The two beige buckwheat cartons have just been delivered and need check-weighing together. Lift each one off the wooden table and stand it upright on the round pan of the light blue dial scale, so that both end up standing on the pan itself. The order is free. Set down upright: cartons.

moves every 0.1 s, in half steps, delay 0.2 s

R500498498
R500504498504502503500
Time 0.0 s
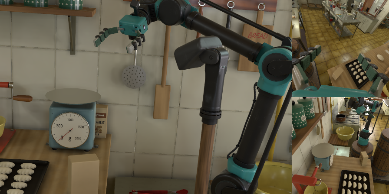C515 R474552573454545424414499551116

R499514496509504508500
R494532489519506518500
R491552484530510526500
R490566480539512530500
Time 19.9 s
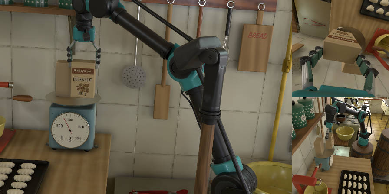C515 R437590668500599514400501495095

R496522497
R501518496500500502521
R503508496
hold
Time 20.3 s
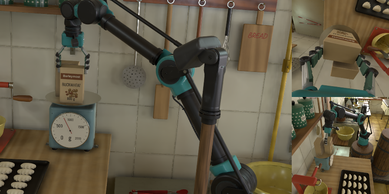C515 R429597667500599514400500495095

hold
R502496498
R502496500500500500500
hold
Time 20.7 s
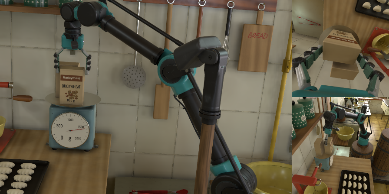C515 R429598667499599514400500495116

R502498498
hold
hold
hold
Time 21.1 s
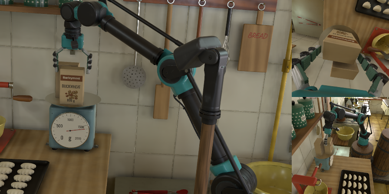C515 R429598667499599514400500495116

R504488491502500500500
R504478480506500501500
R505464462512500500500
R510456447518498501500
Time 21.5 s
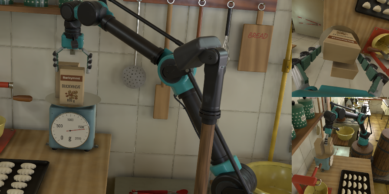C515 R429596665499599516400500495116

R516454428522496502500
R523456419526494503500
R527466420526490503500
R527476430520488502500
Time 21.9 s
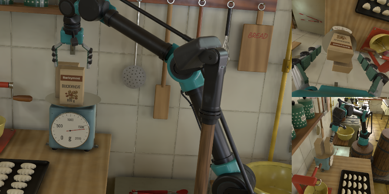C515 R431588654498596529400500493116

R524484449512490500500
R516490470508494501500
R508496487
R505498495500498500500
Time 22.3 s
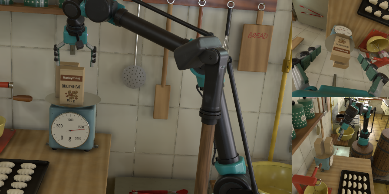C515 R436584640494591542401500485116

hold
R502496498
hold
hold
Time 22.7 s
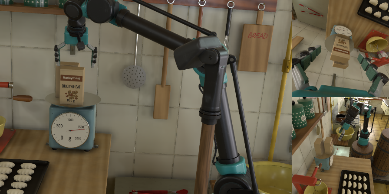C515 R436584640493591542401500484116

hold
hold
hold
hold
